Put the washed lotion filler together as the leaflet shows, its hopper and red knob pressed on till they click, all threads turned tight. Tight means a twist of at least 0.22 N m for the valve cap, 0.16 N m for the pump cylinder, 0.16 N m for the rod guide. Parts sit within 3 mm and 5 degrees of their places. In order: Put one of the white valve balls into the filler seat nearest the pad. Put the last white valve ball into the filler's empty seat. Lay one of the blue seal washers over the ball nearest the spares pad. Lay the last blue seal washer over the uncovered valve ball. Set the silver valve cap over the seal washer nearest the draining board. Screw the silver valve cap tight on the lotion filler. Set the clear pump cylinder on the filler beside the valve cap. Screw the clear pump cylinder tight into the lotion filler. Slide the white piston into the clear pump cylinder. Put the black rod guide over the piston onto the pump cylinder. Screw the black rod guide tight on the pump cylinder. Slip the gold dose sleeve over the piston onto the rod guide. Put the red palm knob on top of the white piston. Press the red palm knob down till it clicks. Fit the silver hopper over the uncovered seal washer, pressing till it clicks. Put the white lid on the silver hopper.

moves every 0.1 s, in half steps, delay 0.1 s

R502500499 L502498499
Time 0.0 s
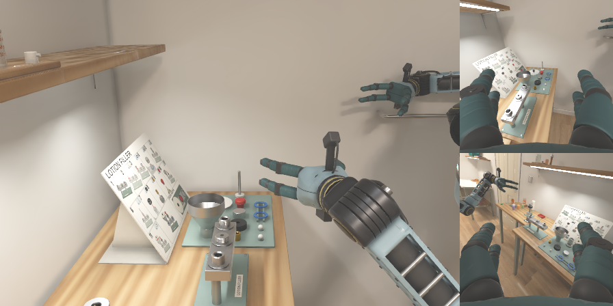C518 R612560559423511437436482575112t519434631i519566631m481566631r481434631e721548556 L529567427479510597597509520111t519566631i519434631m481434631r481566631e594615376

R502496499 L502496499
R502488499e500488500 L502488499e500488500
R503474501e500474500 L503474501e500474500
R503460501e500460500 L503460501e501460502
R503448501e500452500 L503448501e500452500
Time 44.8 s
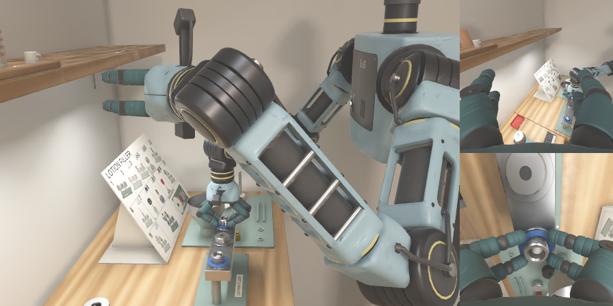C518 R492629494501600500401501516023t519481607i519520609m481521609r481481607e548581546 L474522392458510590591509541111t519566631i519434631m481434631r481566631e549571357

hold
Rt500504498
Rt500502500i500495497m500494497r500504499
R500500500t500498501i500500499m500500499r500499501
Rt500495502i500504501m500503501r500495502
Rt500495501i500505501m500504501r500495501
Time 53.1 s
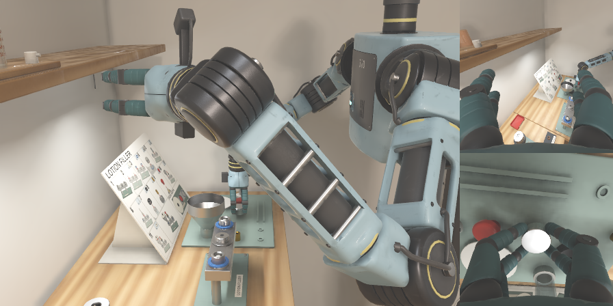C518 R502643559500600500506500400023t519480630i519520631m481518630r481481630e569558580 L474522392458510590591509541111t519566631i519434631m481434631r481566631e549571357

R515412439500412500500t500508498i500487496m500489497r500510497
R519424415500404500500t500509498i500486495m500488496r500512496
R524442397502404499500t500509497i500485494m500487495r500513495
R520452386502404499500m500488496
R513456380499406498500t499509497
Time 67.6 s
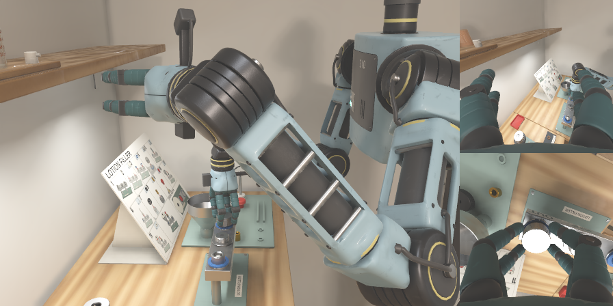C518 R492621495500600500527500404034t519475631i519525631m481525631r481475631e561591512 L474522392458510590591509541111t519566631i519434631m481434631r481566631e549571357

R503500501500414500500
hold
hold
hold
hold
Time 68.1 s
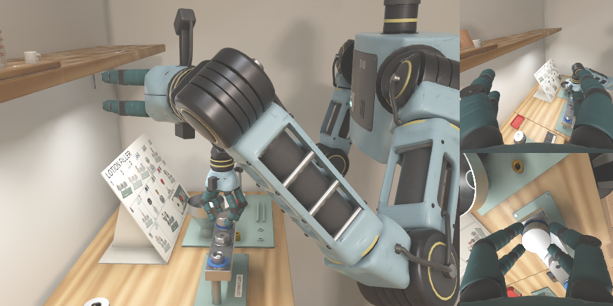C518 R491621494500600500582500443034t519475631i519525631m481525631r481475631e561591513 L474522392458510590591509541111t519566631i519434631m481434631r481566631e549571357

Rt500505500i500494500m500495500r500505500
R504498503498506501500
R504498503498510501500t500505500m500495500r500505500
R501500502500520500500t500501500i500496499m500498500r500502500
R501500502500554500500t500504498i500492497m500494498r500506498e503498483
R503500501500594500500t500506498i500488496m500491497r500509497e502498486
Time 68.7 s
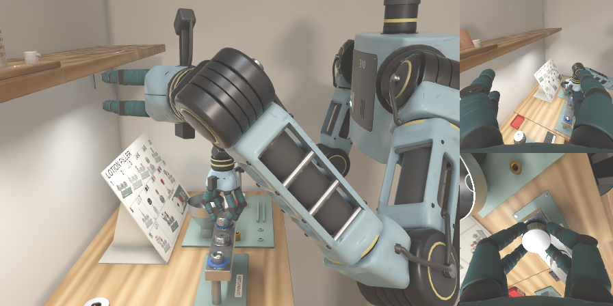C518 R492621495500600500578500438025t519479631i519521632m481521631r481479631e562591512 L474522392458510590591509541111t519566631i519434631m481434631r481566631e549571357

R503500501501620502500t500507498m500490497r500509497e500498496
R501498502500630500500t500507498i500488496m500490497r500511497e497500504
R501498502500632500500t500508497i500486495m500489496r500512496e496500502
R501498502498632501500t499509497i500485494m500488495r500514495e497500499
R503498501500630500500e499498498
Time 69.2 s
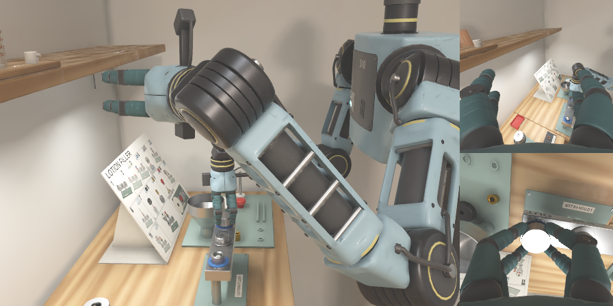C518 R492621495500600500502500400022t519481630i519519631m481518630r481481630e562591511 L474523392458510590591509541111t519566631i519434631m481434631r481566631e549571357

R503498501500630500500m500488496e499498498
R503498501500632500500e498498496
R503498501498632501500e497500504
R503498501499632503500e498500505
R503498501498632501500e497500504
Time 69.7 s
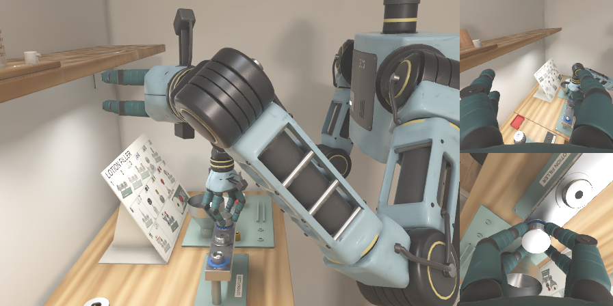C518 R492621495500600500415500448021t519481630i519518631m481518630r481481630e562591510 L474522392458510590591509541111t519566631i519434631m481434631r481566631e549571357

R503498501500632500500e499500498
R503498501500630500500e498500496
R503498501500630500500e498500496
R503498501499632503500e501500497
R503498501499632503500e499500498
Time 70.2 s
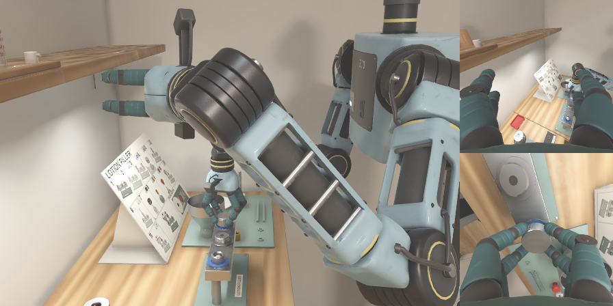C518 R492621495500600500412500547021t519481630i519518631m481518630r481481630e562591510 L474523392458510590591509541111t519566631i519434631m481434631r481566631e549571357

R503498501500632500500e497500504
R502498499500632500500e496498502
R500498500500632500500e498498501
R503498501499630503500e499500498
R503498501499630503500e499500498
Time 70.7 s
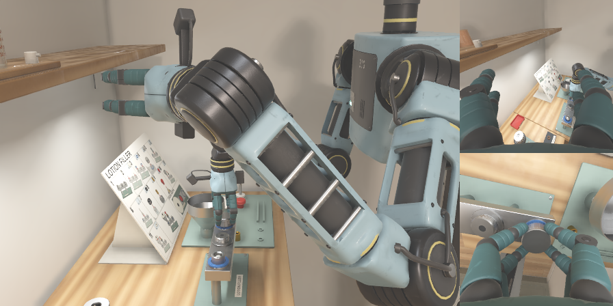C518 R492621495500600500497500600021t519481630i519519631m481519630r481481630e562591511 L474522392458510590591509541111t519566631i519434631m481434631r481566631e549571357

R501498502500632500500e498500496
R501498502500624500500e497498499
R501498502500586500500
Re496500502
R501498502500512500500
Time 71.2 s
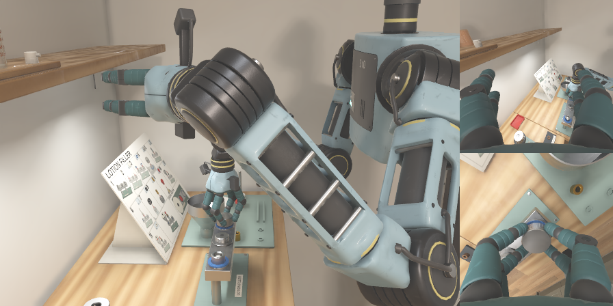C518 R492621495500600500576500565021t519481630i519519631m481519630r481481630e562591510 L474522392458510590591509541111t519566631i519434631m481434631r481566631e549571357

hold
Rt500507498i500487496m500489496r500511496
Rt500506498i500490497m500491497r500509497
R501498502500496500500t500502499i500496499m500497499r500503499
R501498502500486500500t500499500i500501500m500501500r500499500
R501498502500450500500t500497500i500503500m500503500r500497500
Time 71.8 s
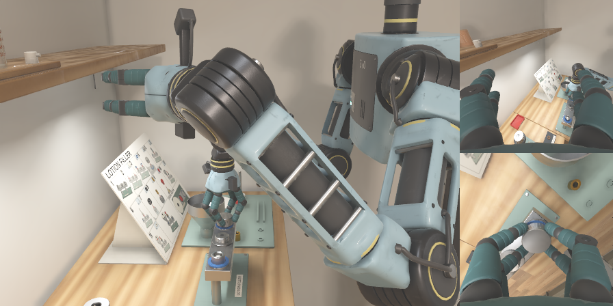C518 R492621495500600500582500557022t519481630i519519631m481519630r481481630e562591510 L474522392458510590591509541111t519566631i519434631m481434631r481566631e549571357

R501498502501410502500t500496500i500503499m500504500r500496500
R503498501498382501500e480498565
R503500501498372501500
R504500503499370498500
R504500503500368500500
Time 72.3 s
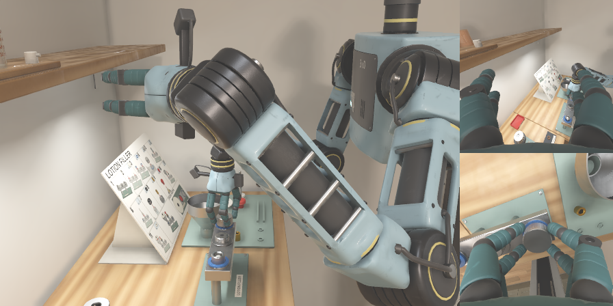C518 R491621494500600501538500592030t519477630i519523630m481523631r481477630e559591521 L474522392458510590591509541111t519566631i519434631m481434631r481566631e549571357

R504500503499370498500i500501500
R503500501499370498500t500499500m500501500r500499500
R502500504499370498500t500499501i500501501e469476560
R502498504500370500500i500501501
R502498504497370499500
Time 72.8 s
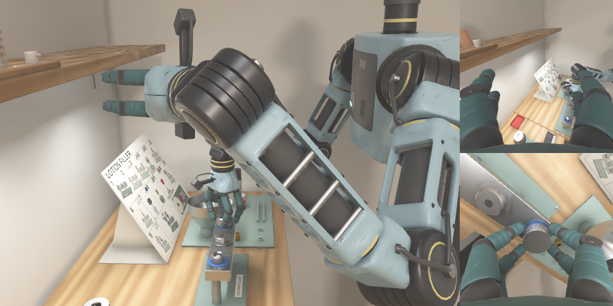C518 R492621494500600501432499573032t519476631i519524630m481524631r481476630e553588534 L474523392458510590591509541111t519566631i519434631m481434631r481566631e549571357

R503498501499372498500t500499500
R501500502499372498500r500499501
R501500502500370500500
R502500504499370498500
R504498503499370498500
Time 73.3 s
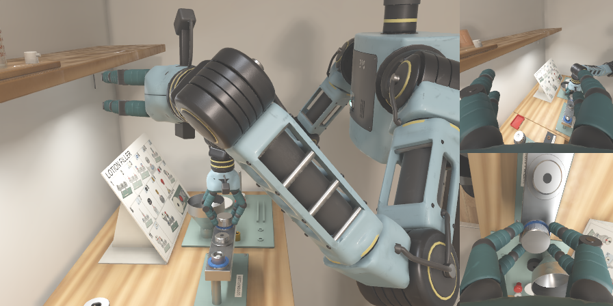C518 R491621494500600501402500479034t519475631i519525631m481524631r481475631e547581545 L474522392458510590591509541111t519566631i519434631m481434631r481566631e549571357

R502498504499372498500
R501498502500372500500
R501498502500370500500
R503498501500370500500
R503498501499370498500
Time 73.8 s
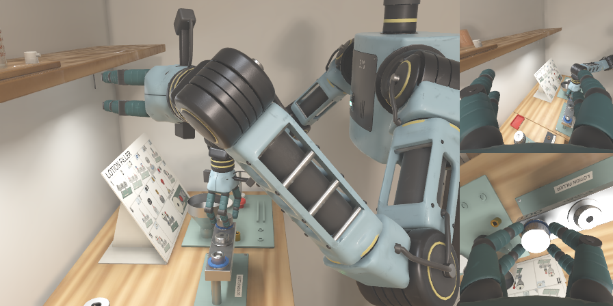C518 R491621494499600501468501405034t519475631i519525631m481524631r481475631e542574552 L474522392458510590591509541111t519566631i519434631m481434631r481566631e549571357

R501500502499370498500
R501500502500370500500
R502500504500378500500
R504498503500416500500
hold
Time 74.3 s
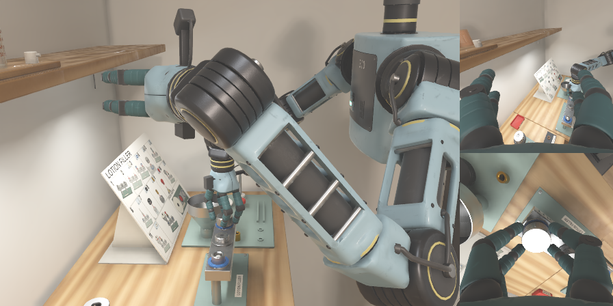C518 R491621494500600500564501423034t519475631i519525631m481524631r481475631e538567556 L474522392458510590591509541111t519566631i519434631m481434631r481566631e549571357

R503498501
hold
hold
R501500502500504500500t500505500i500495500m500496501r500506500
R501500502500506500500
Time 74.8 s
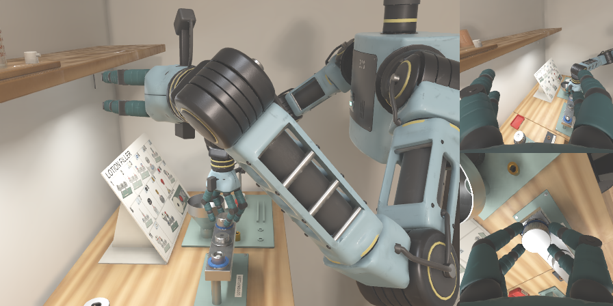C518 R492621494500600500576500435034t519475631i519525631m481524631r481475631e537566556 L474522392458510590591509541111t519566631i519434631m481434631r481566631e549571357

R503498501500510500500t500505500i500495500m500496501r500506500
R503498501500518500500t500501500i500497499m500497499r500503499
R503498501498554501500t500505498i500491497m500492497r500508497
R503500501498594501500t500508497i500487495m500487495r500513495
R503500501500620500500t499510496i500485494m500486495r500515494
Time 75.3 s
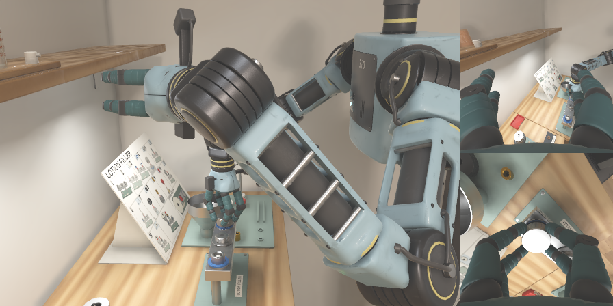C518 R492621495500600500565500424024t519480631i519520631m481520631r481481631e538567556 L474522392458510590591509541111t519566631i519434631m481434631r481566631e549571357

R503498501500630500500t499510497i500484494m500486495r500516494
R503498501500632500500t499511496i500482493m500484494r500518493
R503498501500632500500t500512496i500480492m500482493r500520492
R503498501500630500500
R503498501500630500500
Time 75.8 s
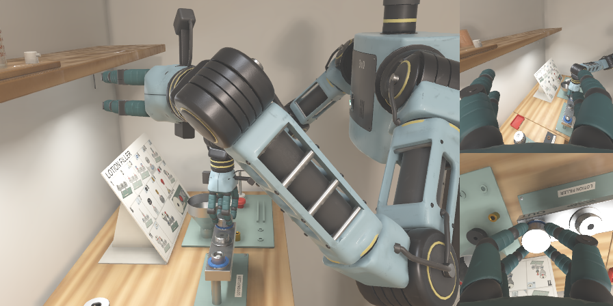C518 R491621495500600500462500407021t519482630i519518630m481517630r481483630e542574552 L474522392458510590591509541111t519566631i519434631m481434631r481566631e549571357

R503498501501632502500
R503498501501632502500
R502498499499632503500
R502498499498630501500
R502498499498630501500
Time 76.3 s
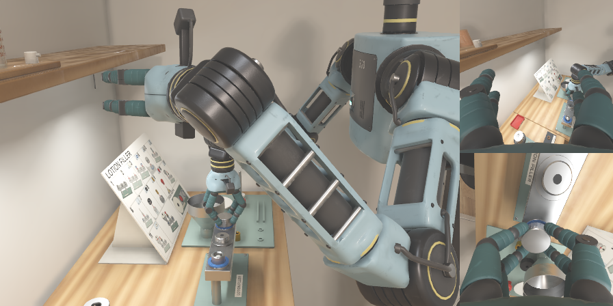C518 R492621495500600500401500486020t519482630i519518630m481517630r481482630e547581545 L474522392458510590591509541111t519566631i519434631m481434631r481566631e549571357

R502498499500632500500
R502498499501632502500
R502498499501632502500e524522453
R502498499501630502500
R500498500500630500500
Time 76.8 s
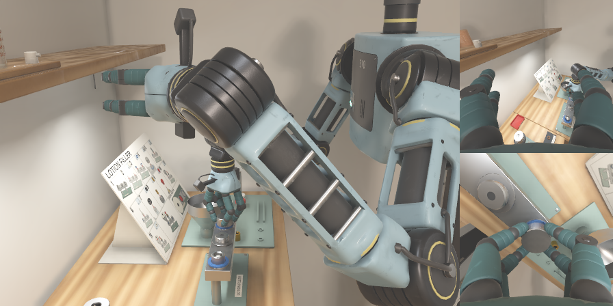C518 R492621495500600500438500579020t519482630i519518630m481517630r481483630e553587535 L474522392458510590591509541111t519566631i519434631m481434631r481566631e549571357

R500498500501630502500
R500498500501632502500
R500498500501632502500
R500498500501632502500e521506437
R500498500501632502500
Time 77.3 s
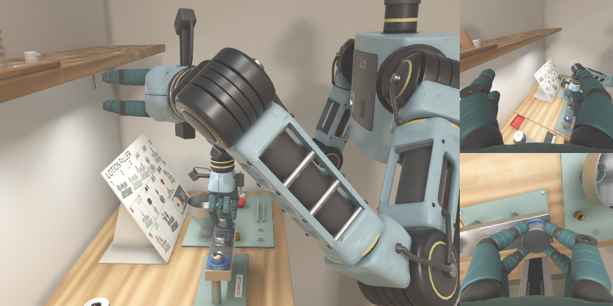C518 R492622495500600500526500596020t519482630i519518630m481518630r481483630e559591521 L474522392458510590591509541111t519566631i519434631m481434631r481566631e549571357

R501498502501626502500
R499498503501588502500
hold
R498498505500516500500t499513495m500486494r500513494
hold
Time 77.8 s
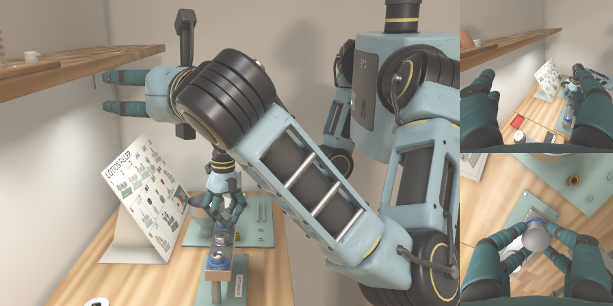C518 R492622494500600500586500550024t520480630i519520631m481515630r481488629e563591510 L474523391458510590591509541111t519566631i519434631m481434631r481566631e549571357

hold
Rt499510497i500483494m500490496r500509496
Rt500504499i500494498m500497499r500503499
R498496505t500499500i500501500m500501500r500499500
Rt500497500i500503500m500503500r500497500
Rt500496500i500504500m500505500r500495500
Rt499494500i500505500m500509501r500486501
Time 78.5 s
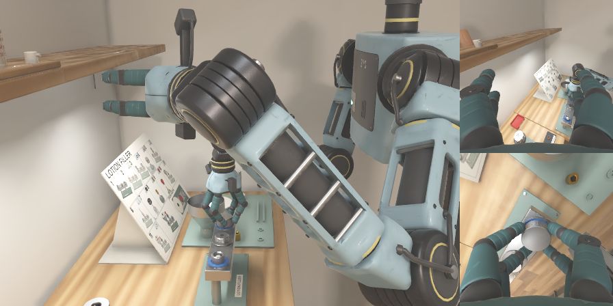C518 R492621494500600500587500549031t520477631i519524631m481518630r481485630e563591509 L474522391458510590591509541111t519566631i519434631m481434631r481566631e549571357

Rm500509501r500486501
Rt499499500i500502500r500487500
Rr500496500
Rm500501500r500501500
R503498501
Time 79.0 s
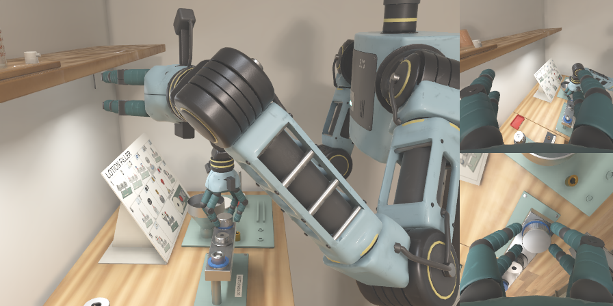C518 R492621495500600500588500548039t518473631i519528631m481527631r481470631e562591509 L474522392458510590591509541111t519566631i519434631m481434631r481566631e549571357

hold
R502498504500496500500
R501498502500484500500
R503498501501464502500
R503498501501430502500e487502542
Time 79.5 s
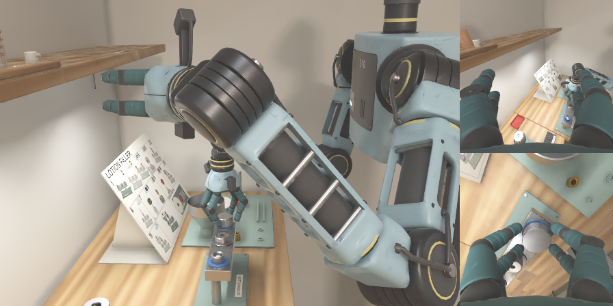C518 R492621494500600500584500554038t518473631i519528631m481527631r481473631e562591510 L474522392458510590591509541111t519566631i519434631m481434631r481566631e549571357

R501496502500398500500
R502496504500380500500
R501492502500378500500e469492575
R499474503498404501500e448474605
R499456512499432498500e437458617
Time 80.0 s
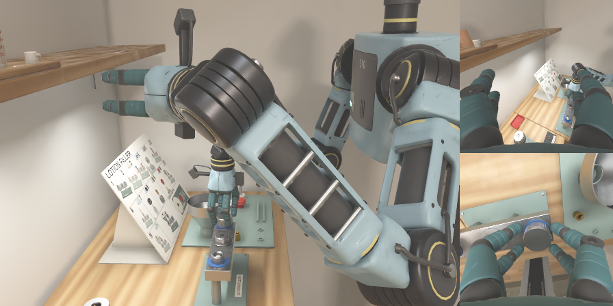C518 R491620494499600501519499598038t518473631i519528631m481527631r481473631e559591522 L474522392458510590591509541111t519566631i519434631m481434631r481566631e549571357

R493452541499436498500e436440629
R484460572499424498500e445422635
R474478602499414498500e461408641
R468492618498410496500e484412623
R464502628498410496500e502428597
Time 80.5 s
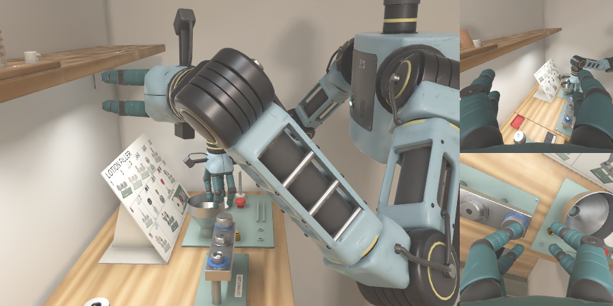C518 R488612507499600502460498592038t518473631i519528631m481527631r481473631e546577551 L474522392458510590591509541111t519566631i519434631m481434631r481566631e549571357

R464504628497410499500
R463506627498408501500
R463506625500408500500
R463508627501406502500
R465512621501406502500
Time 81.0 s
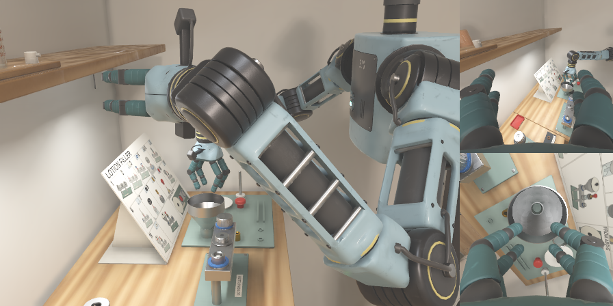C518 R480614533500600500412500548038t518473631i519528631m481527631r481473631e548563569 L474522392458510590591509541111t519566631i519434631m481434631r481566631e549571357

R472530602501406502500
R478548579503410501500
R488556548503424501500
R495554522503444501500
R501536506501468502500
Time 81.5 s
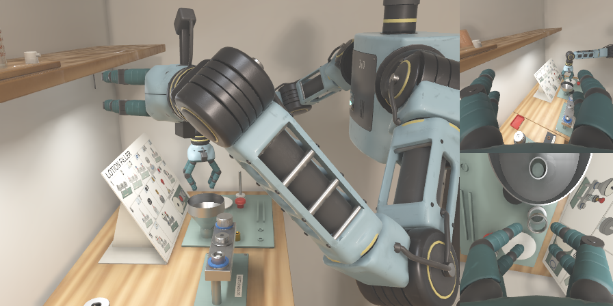C518 R473623556500600500403500476038t518473631i519528631m481527631r481473631e548559572 L474522392458511590591509541111t519566631i519434631m481434631r481566631e549571357

hold
R504504498500496500500
hold
hold
R501516497500498500500
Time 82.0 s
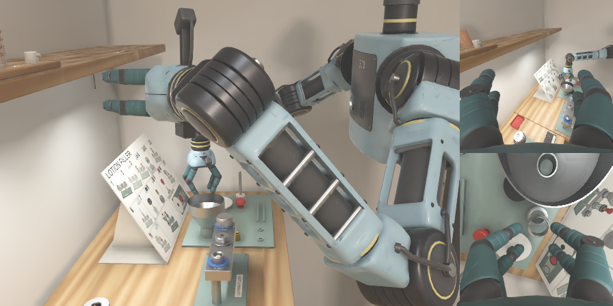C518 R473626556500600500406500466038t518473631i519528631m481527631r481473631e548560571 L474522392458510590591509541111t519566631i519434631m481434631r481566631e549571357

R499532494
R499544494
R500546496
R501542497
R502536499501498502500
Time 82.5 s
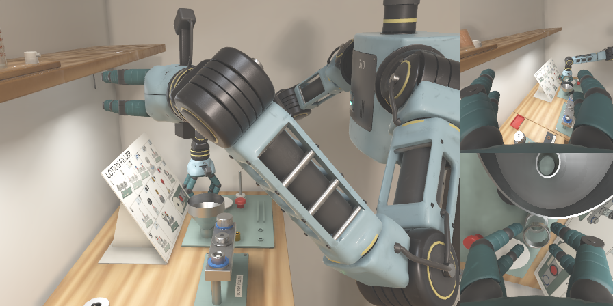C518 R473634555500600500406500465038t518473631i519528631m481527631r481473631e547563568 L474522392458510590591509541111t519566631i519434631m481434631r481566631e549571357

hold
R503510501
R503502501500500500500
hold
R502498499
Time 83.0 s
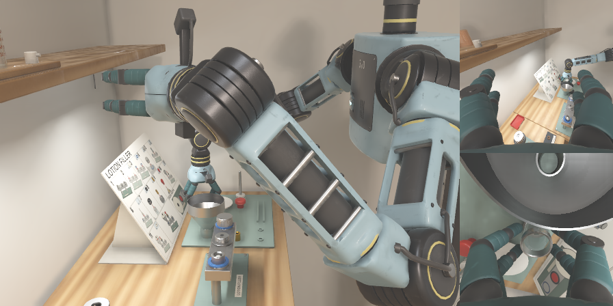C518 R473638555500600500407500465038t518473631i519528631m481527631r481473631e547564567 L474522392458510590591509541111t519566631i519434631m481434631r481566631e549571357

hold
hold
hold
R504498498
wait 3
Rt500505500i500494500m500495500r500505500
Rt500501500i500497500m500498500r500502500
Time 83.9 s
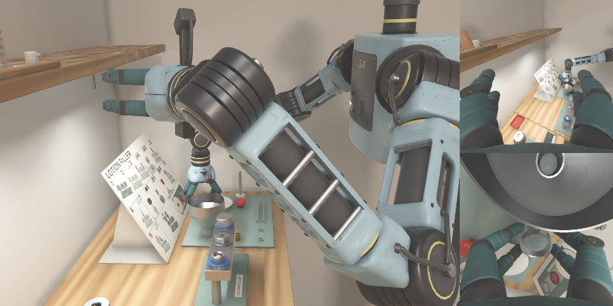C518 R473638554500600500407500464038t518473631i519527631m481527631r481473631e547564567 L474522392458510590591509541111t519566631i519434631m481434631r481566631e549571357

Rt500504499i500492498m500492498r500508498
Rt500504500i500495500m500496500r500504500
Rt500503501m500496501
Rt500503501i500497501m500497501r500502501
Rt500498500i500501500m500501500r500503500
Rt500502499i500497499m500497499
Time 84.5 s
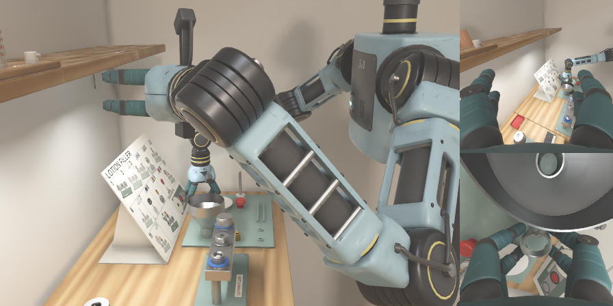C518 R473638554500600500407500465026t518478631i519520631m481521631r481479631e547564567 L474522392458510590591509541111t519566631i519434631m481434631r481566631e549571357

Rt500506498i500490497m500491497r500508498
Rt500510497i500485495m500485495r500513495
hold
Rr500513496
Rt500508498i500487495
Ri500486495m500487496r500513496
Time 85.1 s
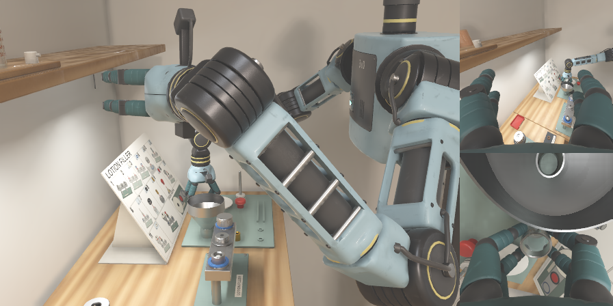C518 R473638554500600500407500465021t519481630i519518630m481518630r481481630e547564567 L474522392458510590591509541111t519566631i519434631m481434631r481566631e549571357

Rr500513495
Rm500487495r500514495
R503494501t500509497i500485495m500486495
R503476501500494500500
R503450501500482500500
R500420500500458500500
R502396499500434500500
R502382499500414500500
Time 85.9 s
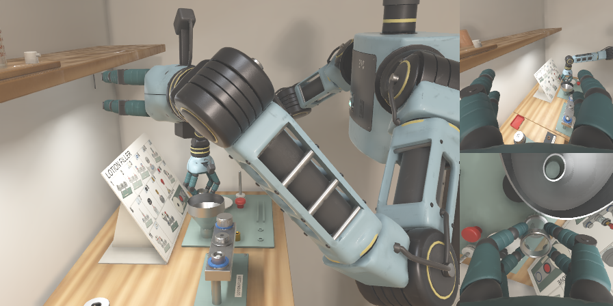C518 R473628555500600500414500449021t519481630i519518631m481518630r481481630e547562569 L474522392458510590591509541111t519566631i519434631m481434631r481566631e549571357

R502376499500406500500
R504376494500400500500
R506382484499396498500
R509396469501394497500
R510412457502394499500
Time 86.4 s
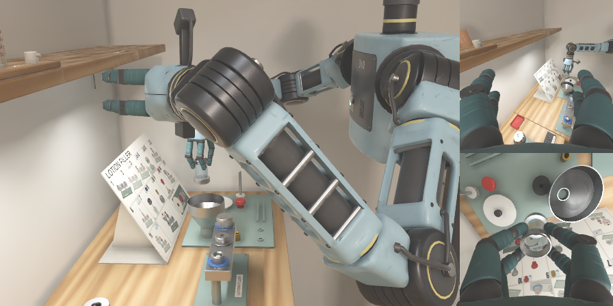C518 R473601553499600500473500404021t519481630i519518631m481518630r481481630e547552575 L474522392458510590591509541111t519566631i519434631m481434631r481566631e549571357

R515432439500394500500
R519450424499394498500
R523472409499394498500
R524488397500396500500
R527504387500398500500
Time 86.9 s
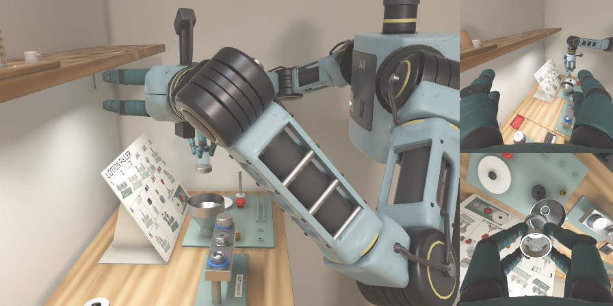C518 R477589536500600500554500416021t519481630i519518631m481518630r481481630e543548574 L474522392458510590591509541111t519566631i519434631m481434631r481566631e549571357

R529512381500400500500
R530518379499402498500
R530520379499404498500
R528522380497406499500
R529520381498406501500
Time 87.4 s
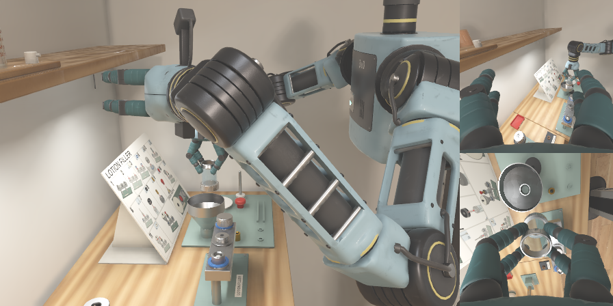C518 R483593509500600501598500479021t519481630i519518631m481518630r481481630e535552565 L474522392458510590591509541111t519566631i519434631m481434631r481566631e549571357

R529520381498406501500
R530520383498406501500
R528522389498408501500
R525526401500412500500
R518534431500426500500t499508498i501485494m501486495r501515495
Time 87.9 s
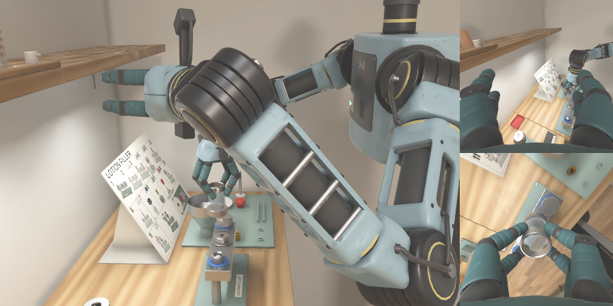C518 R488598484500600501589500545021t519481630i519518631m481518630r481481630e525554550 L474522392458510590591509541111t519566631i519434631m481434631r481566631e549571357

R510536462498444501500
R506526488498468501500
hold
Ri501485494m501486495r501515494
Ri501485494m501486495r501515494
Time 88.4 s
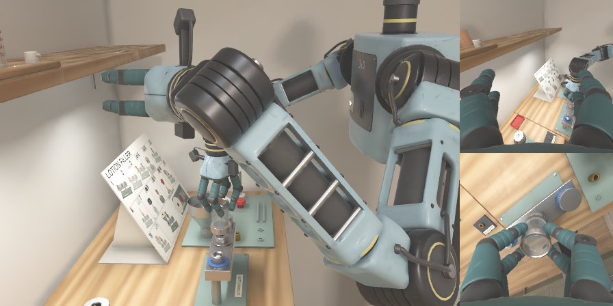C518 R490604475500600501564500576021t519481630i519518631m481518630r481481631e523556543 L474522392458510590591509541111t519566631i519434631m481434631r481566631e549571357

R503498501i501486494m501486495r501515494
Ri501485494m501486495r501514495
Ri501486494m501486495r501514495
Ri501486495m501486495r501514495
R503498505i501486495m501486495r501514495
Ri501486494m501486495r501514494
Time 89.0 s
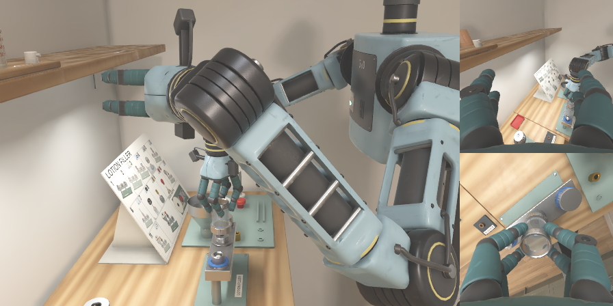C518 R490604475500600500565500576021t519481630i519518630m481518630r481481630e523556543 L474522392458510590591509541111t519566631i519434631m481434631r481566631e549571357

Ri501485494m501486495r501514494
Ri501486494m501486495r501515494
Ri501486495m501486495r501515495
Ri501486495m501486495r501514495
R503506501i501486495m501486495r501514495
R505518502497500499500i501486495m501486495r501515495
R505528502i501486495m501487495r501515495
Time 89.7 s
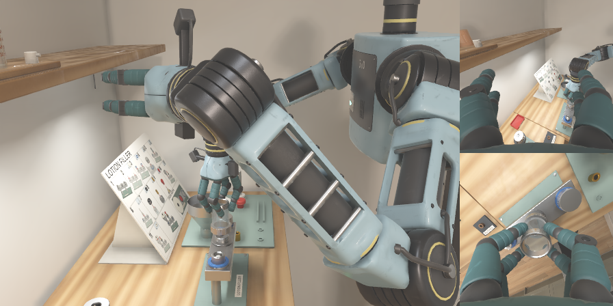C518 R490605475500600500565500576021t519481630i519518630m481518630r481481630e523556544 L474522392458510590591509541111t519566631i519434631m481434631r481566631e549571357

R504530503i501486495m501487495r501515495
R503524501500508500500i501486494m501486495r501515494
R503512501500524500500i501485494m501486495r501515494
R503502501500554500500i501486495m501486495r501515495
R503502501500590500500i501486495m501486495r501514495
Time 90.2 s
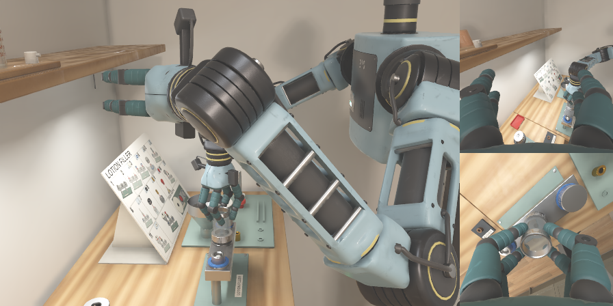C518 R490610475500600500571500570021t519481630i519518630m481518630r481481630e524558544 L474522392458510590591509541111t519566631i519434631m481434631r481566631e549571357

R503502501500618500500i502486495m502486495r502514495
R503502501500630500500i502486495m502486495r502514495
R503502501500634500500i502486495m502486495r502514495
R503502501499636498500i502486495m502486495r502514495
R503502501499636498500i502486495m502486495r502514495
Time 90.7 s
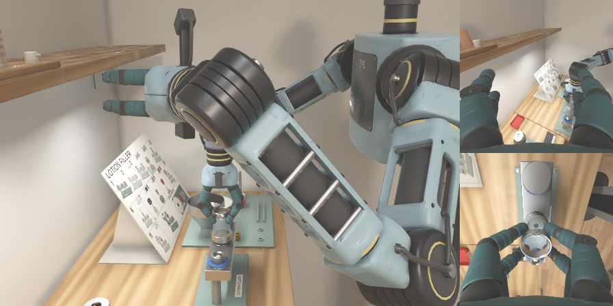C518 R490610475500600499599500484021t519481630i519518630m481518630r481481630e527563542 L474522392458510590591509541111t519566631i519434631m481434631r481566631e549571357

R503502501499636498500i502486495m502486495r502514495
R503502501502636499500i502486495m502487495r502514495
R503502501502636499500i502486495m502487495r502514495
R503502501500636500500i502486495m502486495r502514495e510514489
R503502501500636500500i502486495m502487495r502514495e505504496
